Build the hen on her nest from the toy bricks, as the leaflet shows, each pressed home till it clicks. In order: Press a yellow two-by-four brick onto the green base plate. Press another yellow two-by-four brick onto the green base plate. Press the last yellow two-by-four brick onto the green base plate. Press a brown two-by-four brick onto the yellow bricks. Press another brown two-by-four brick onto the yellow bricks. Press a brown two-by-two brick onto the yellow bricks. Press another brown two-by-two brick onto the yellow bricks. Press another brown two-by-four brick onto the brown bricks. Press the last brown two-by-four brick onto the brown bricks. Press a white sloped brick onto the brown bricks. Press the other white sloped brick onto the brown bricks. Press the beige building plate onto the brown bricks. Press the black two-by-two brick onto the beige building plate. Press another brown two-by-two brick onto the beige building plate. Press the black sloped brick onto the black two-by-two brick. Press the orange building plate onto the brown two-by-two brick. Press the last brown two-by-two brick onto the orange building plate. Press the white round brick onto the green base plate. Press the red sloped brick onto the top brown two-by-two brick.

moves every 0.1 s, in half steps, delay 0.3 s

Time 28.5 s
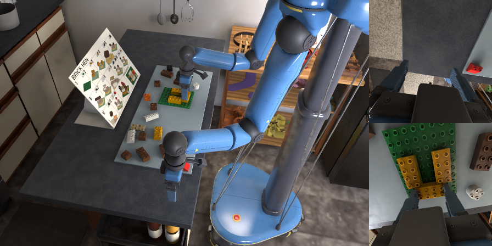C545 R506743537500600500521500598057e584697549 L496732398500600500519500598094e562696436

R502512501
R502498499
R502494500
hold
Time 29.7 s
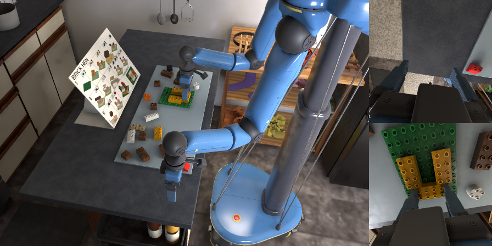C545 R506742537501600500521500598057e584697549 L495732398500600500519500598094e562696436

R502502499500500500500
hold
R500498500
R500490500
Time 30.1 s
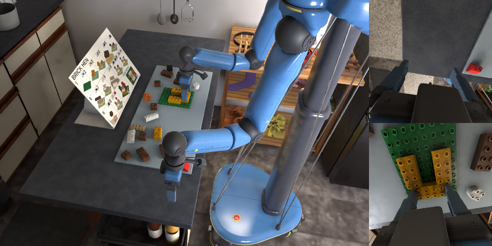C545 R506743537500600500521500598067e584697549 L495732398500600500519500598094e562696436

R497480497500500500496
R487474474500498500500
R476474448500496500500
R463482427500492500500
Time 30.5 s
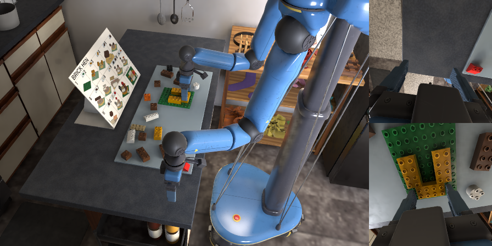C545 R505740536500600500521500598067e583697549 L495732398500600500519500598094e562696436

R455492413500492500500
R451496405500492500500
R451498405498492501500
R453500407498492501500
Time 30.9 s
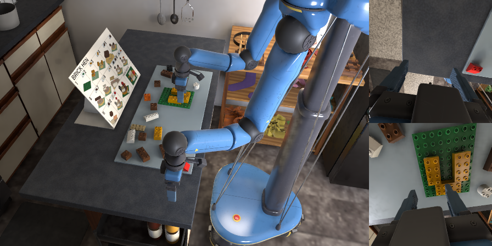C545 R498737522500600500516500599063e573694544 L495732398500600500519500598094e562696436

R453500407498492501500
R453500407499490502500
R454500409501492502500
R455504413500492500500
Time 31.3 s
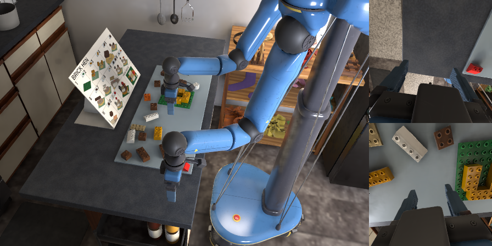C545 R486737499501600500509500600063e559687534 L495732398500600500519500598094e562696436

R459508420498492501500
R467514438
R479516460499496502500
R489512482
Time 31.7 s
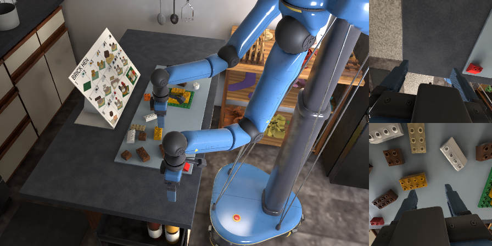C545 R476739480501600501503499600063e546674521 L495732398500600500519500598094e562696436

R497504497
hold
hold
R502506499
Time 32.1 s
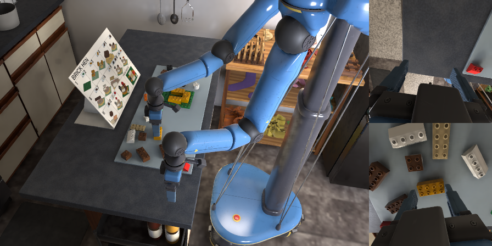C545 R474741477500600500502500600063e542668517 L495732398500600500519500598094e562696436

R502514499
R502518501
R501514502
R500508500
